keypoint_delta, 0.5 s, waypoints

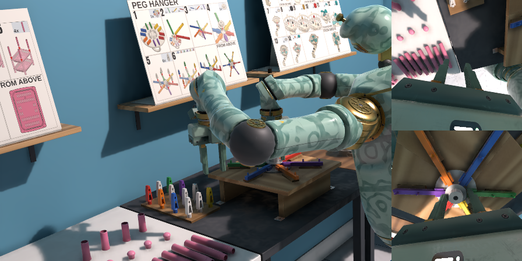R 199 481 1504, -1 100 0, -100 -1 -5, 48. L 11 417 1254, 0 100 0, 96 0 28, 36. Base. Camera 610, -2 24 97, 100 9 0

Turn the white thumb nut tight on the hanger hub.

R501500501495500518502499481 L500500500
